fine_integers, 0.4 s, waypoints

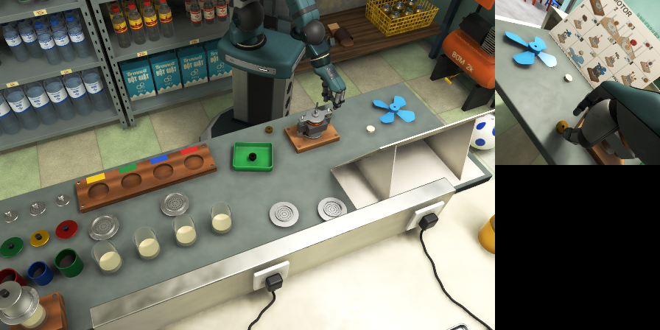R 271 394 853, 0 0 -100, 50 87 0, 16, tips 16 25 124, 16 69 125, 6 43 74. Base. Camera 1287 560 1784, -56 -26 -79, -42 91 0
27084,39427,85331,8064,30326,-11,1589,1571,2517,12379,1590,6872,12487,610,4340,7375,0,0,0

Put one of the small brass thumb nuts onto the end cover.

27064,39357,84152,8082,30316,-13,2016,1564,2202,12415,1539,7120,12513,602,4332,7315,0,1,1
